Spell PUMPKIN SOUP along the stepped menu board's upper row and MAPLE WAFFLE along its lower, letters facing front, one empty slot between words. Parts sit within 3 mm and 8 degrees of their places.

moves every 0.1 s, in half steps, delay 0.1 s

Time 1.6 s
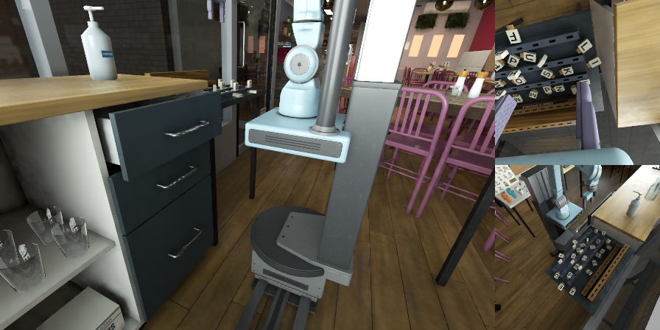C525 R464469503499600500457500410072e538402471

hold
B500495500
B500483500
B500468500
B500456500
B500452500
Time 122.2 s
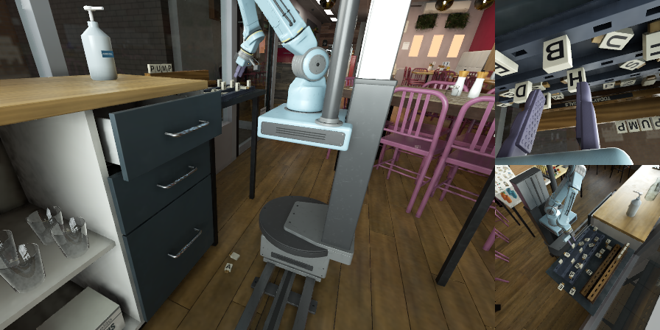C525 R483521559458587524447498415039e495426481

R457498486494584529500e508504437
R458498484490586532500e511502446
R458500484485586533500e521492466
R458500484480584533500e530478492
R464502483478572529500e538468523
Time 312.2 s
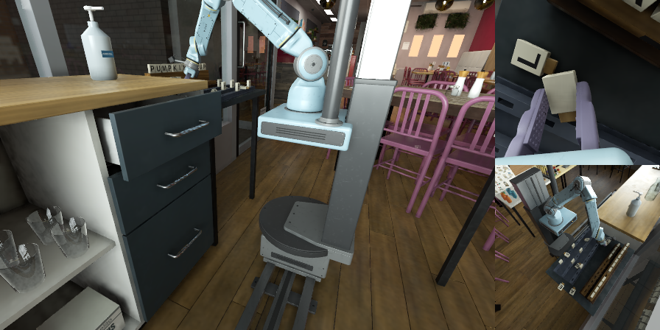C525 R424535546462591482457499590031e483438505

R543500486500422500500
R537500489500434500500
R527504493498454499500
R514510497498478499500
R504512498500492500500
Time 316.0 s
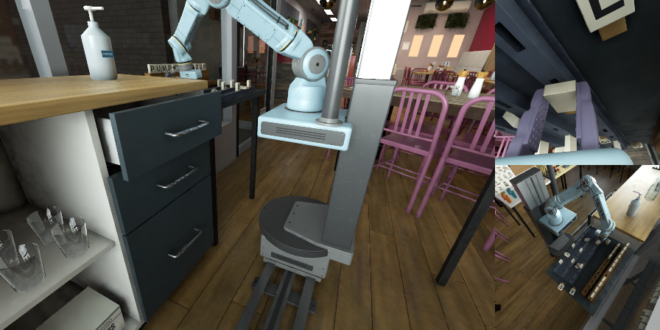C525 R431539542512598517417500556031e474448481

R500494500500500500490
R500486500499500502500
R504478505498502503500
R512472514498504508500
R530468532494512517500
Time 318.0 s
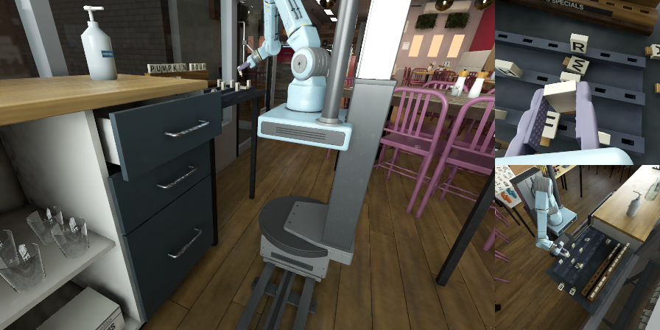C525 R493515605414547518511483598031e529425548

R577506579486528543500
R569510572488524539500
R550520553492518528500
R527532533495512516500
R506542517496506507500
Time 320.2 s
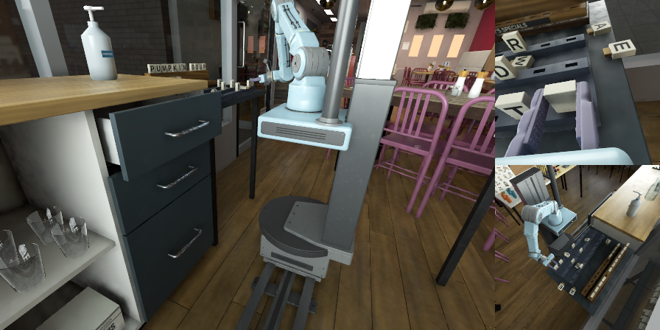C525 R508532623408522533534500594031e539448574

R500504500500500500510
R500502500500500500506
R500500500
hold
hold
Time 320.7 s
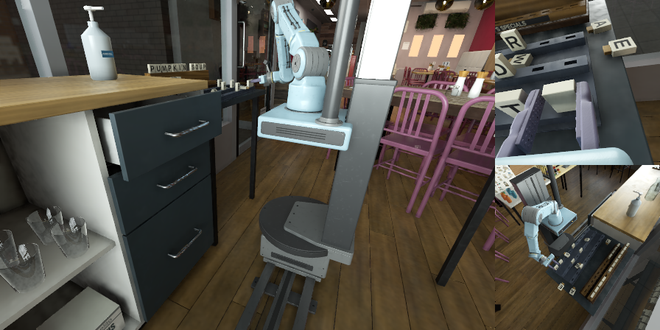C525 R508533623408522533534500594037e539448574

hold
R505498499
R514494497
R519490495
R519488495499500495500
R508482498493500480500
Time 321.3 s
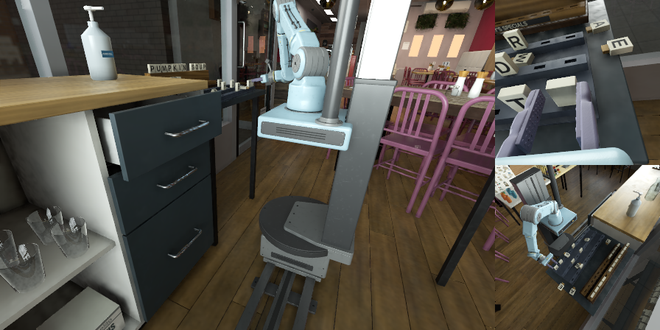C525 R512531622409525533534500594037e541446573

R497474501487500464500e444450445
R490472501481500449500
R490470501478500440500
R492476502476500434500
R493486503475500429500
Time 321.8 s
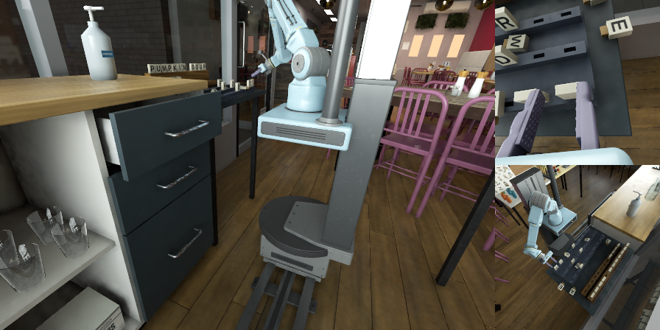C525 R510524622431568525534500594037e524432555

R496494502473500428500e413508450
R496500502474502426500
R496506502476502427500
R499506502479500438500
R500504500482500452500
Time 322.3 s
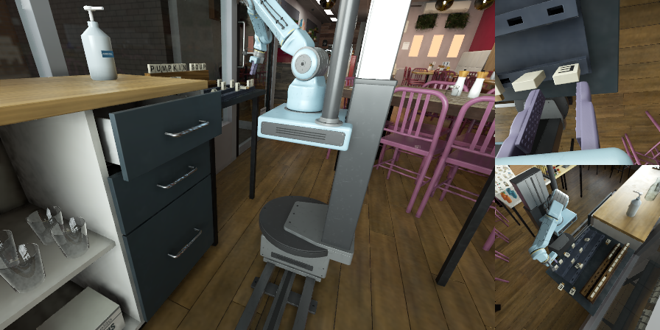C525 R509523623491600503534500594037e501440546

R500508500490500473500
R498514499496500488500
R500516500
R500514500
hold
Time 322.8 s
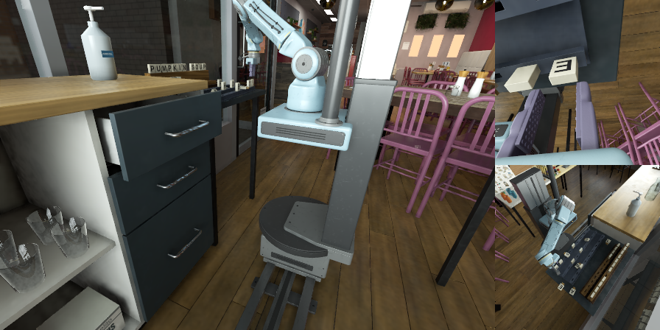C525 R509526623500600500534500594037e496446547

R500502500
hold
hold
R499512502501502498500
R499524502
R497524501
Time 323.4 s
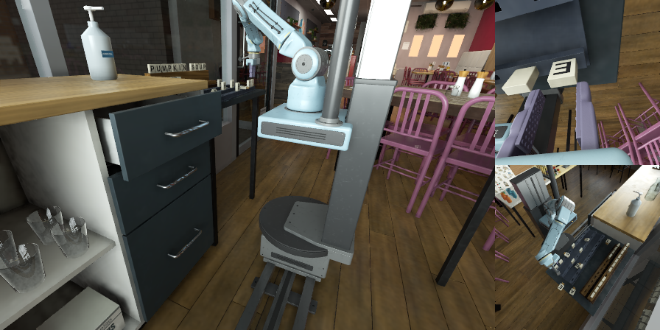C525 R509528623501600501535499594037e495448548

R500514500
R501506498
R501504498500500500487
R498502499
R498500499
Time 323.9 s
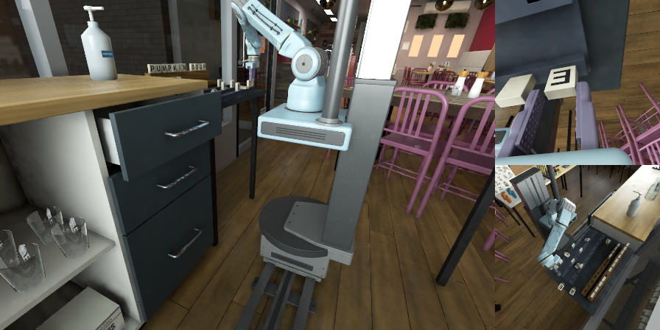C525 R509531623501600501535499594033e495449548

hold
hold
hold
R500500500500500500490
hold
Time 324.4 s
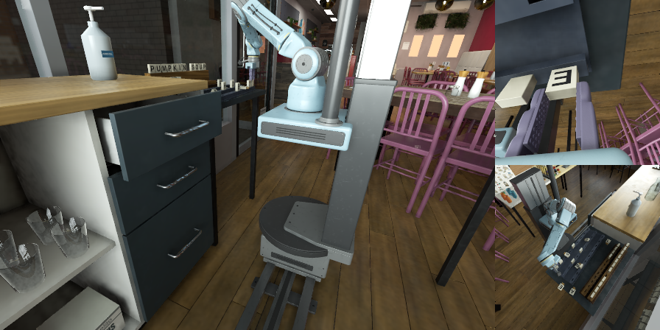C525 R509531623501600501535499594031e495449548

hold
R500494500
R500482500
R498462499
R495446497500496500500
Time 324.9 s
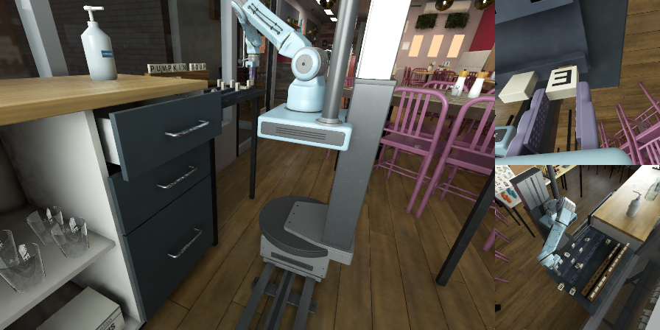C525 R509527623501600501535499594031e496446547

R480442490500482500500
R459448483500462500500
R430468470500438500500
R408488459500418500500
R397496454500408500500
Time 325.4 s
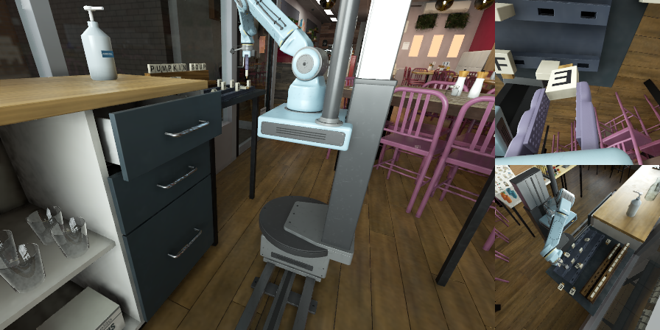C525 R494516616501600501490499600031e497438539

R393498452500404500500
R393500452500402500500
R392500451500402500500e483502478
R393502452500404500500
R390504450500402500500
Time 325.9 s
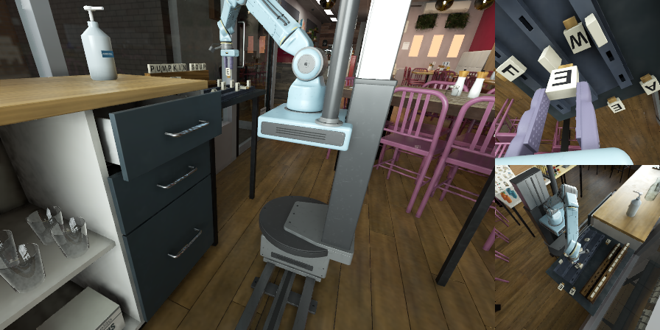C525 R464516603500600501414500551031e494437532

R393504452500402500500
R392506451500402500500
R392508454500404500500
R393508452500404500500
R393508452499402502500
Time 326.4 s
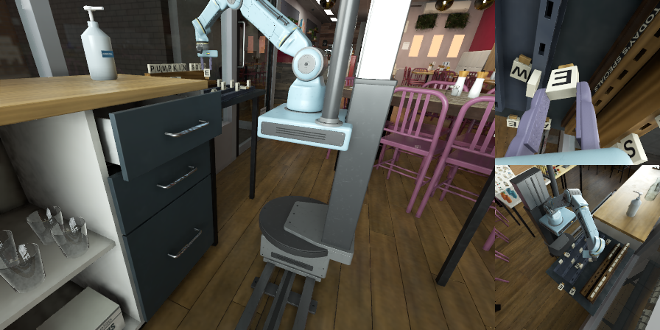C525 R434517590500600501408501460031e487444532

R397508454499406502500
R407508461500416500500
R428508468500434500500
R454510479501458503500
R477512491501480503500
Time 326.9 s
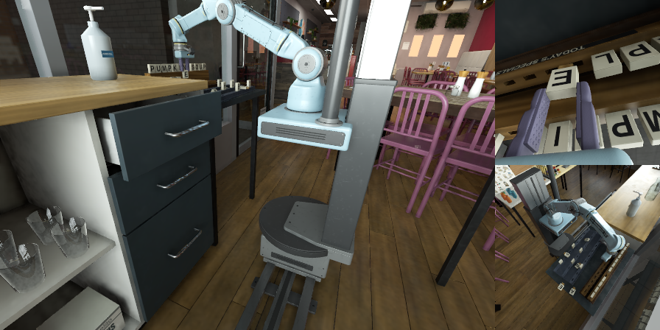C525 R412520580500600501455501411031e479458533

R492510498
R498510499
R502506501500500500500
hold
hold
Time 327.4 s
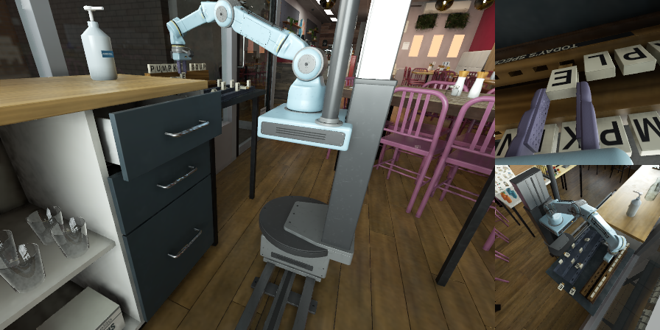C525 R411522580499600501458501409031e478459534

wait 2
R501504498498500499500
R499508497
R498510499
R500510500
R500508500
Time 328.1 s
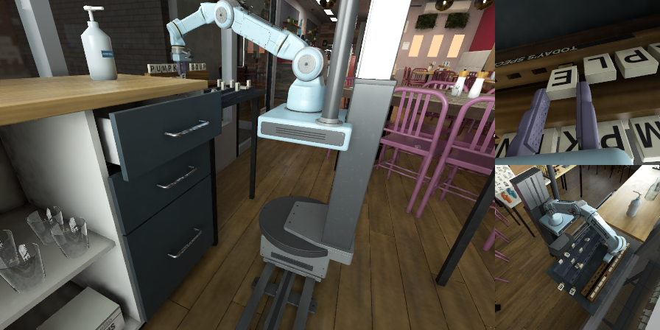C525 R411524580499600500458500409031e478460534

R500506500
R500506500
R500504500500500500510
R500502500500500500506
hold
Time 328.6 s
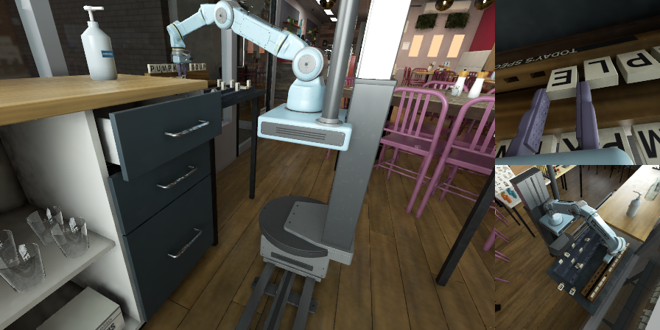C525 R411525580499600500458500409034e477460534

hold
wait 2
R500492500
R502486501
R510480503
R524482507500502500521
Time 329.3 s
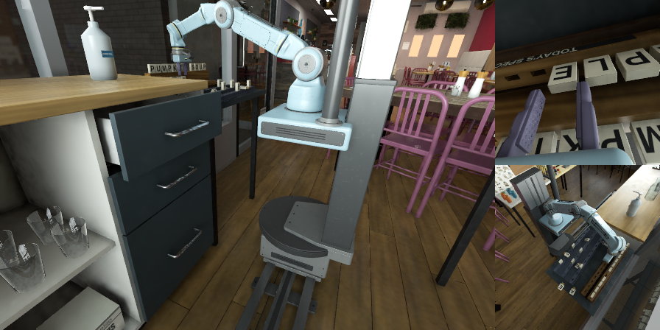C525 R411523580499600501458500409037e478458534

R552492517
R582502526500504500500
R609508535500506500500
R622510538500506500500
R623512539500506500500
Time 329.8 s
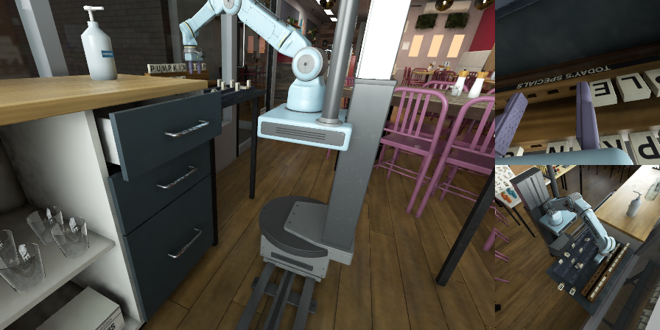C525 R435523588499600501454500411058e491442535

R622512541500506500500
R611510536501504498500
R587510529501504498500
R555520517e515492509
R529532510e499506509
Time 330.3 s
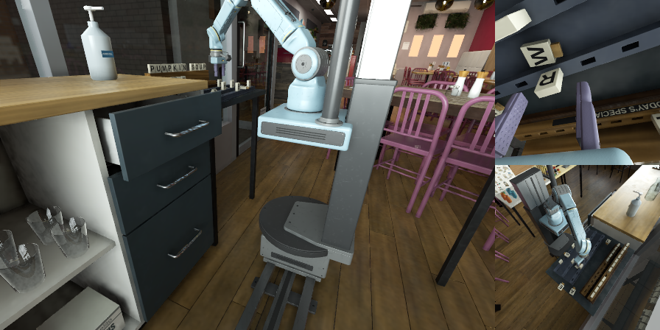C525 R462527596499600501450501413058e504433539

R508546502498500499500
R502550501
R500538500
R500522500
hold
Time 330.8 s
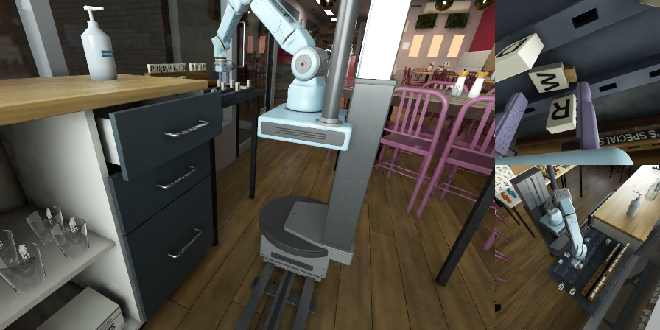C525 R463537597500600500450500413058e501437542

R500502500
hold
hold
R500518500
R500532500
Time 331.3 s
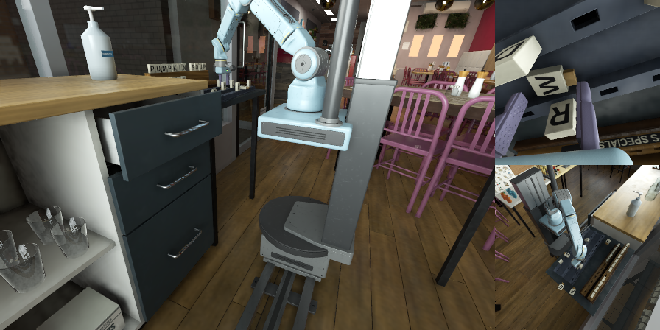C525 R463540597500600500450500413058e501438543

R502530501
R501516503
R501510503
R500504500500502500487
R502500501
